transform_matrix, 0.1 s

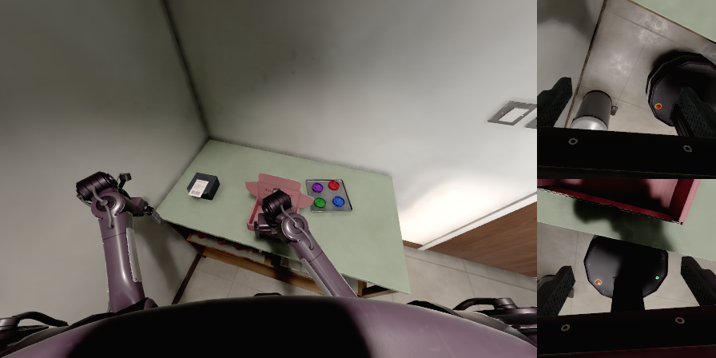R 374 -31 167, 0 0 -100, 0 -100 0, 110. L 421 447 208, 0 0 -100, 0 -100 0, 110. Base. Head -2 52. Camera 129 0 810, 61 -2 -79, -3 -100 0
right matrix: 1.000 0.000 -0.002 0.374 0.000 -1.000 -0.002 -0.031 -0.002 0.002 -1.000 0.167; gripper: 0.110
left matrix: 1.000 0.000 -0.002 0.421 0.000 -1.000 -0.002 0.447 -0.002 0.002 -1.000 0.208; gripper: 0.110
base: 0.000 0.000 0.000
head: -0.034 0.908

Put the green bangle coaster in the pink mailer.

right matrix: 0.999 0.009 0.031 0.377 0.009 -1.000 -0.013 -0.036 0.031 0.013 -0.999 0.169; gripper: 0.070
left matrix: 1.000 -0.026 -0.001 0.424 -0.026 -0.999 0.041 0.443 -0.002 -0.041 -0.999 0.207; gripper: 0.070
